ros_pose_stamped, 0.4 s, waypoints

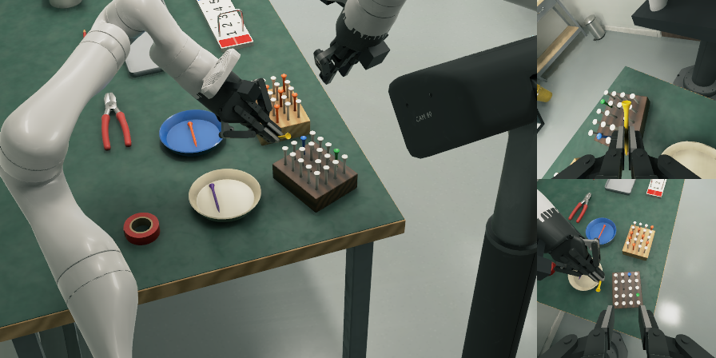R 581 3 293, 40 21 -89, 43 -90 -2, 29. L 624 113 148, -22 -66 -72, -66 64 -39, 4. Camera -556 293 1145, 72 -11 -68, -18 -98 -3
right_pose: {position: {x: 0.5807, y: 0.0028, z: 0.2929}, orientation: {x: -0.950, y: -0.211, z: -0.223, w: 0.059}}
right_gripper: {position: 0.0286}
left_pose: {position: {x: 0.6235, y: 0.1130, z: 0.1475}, orientation: {x: 0.300, y: -0.876, z: 0.299, w: 0.230}}
left_gripper: {position: 0.0039}

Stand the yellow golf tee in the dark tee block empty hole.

right_pose: {position: {x: 0.5927, y: 0.0098, z: 0.2744}, orientation: {x: -0.947, y: -0.213, z: -0.233, w: 0.059}}
left_pose: {position: {x: 0.6249, y: 0.0855, z: 0.1658}, orientation: {x: 0.352, y: -0.801, z: 0.357, w: 0.327}}
left_gripper: {position: 0.0000}
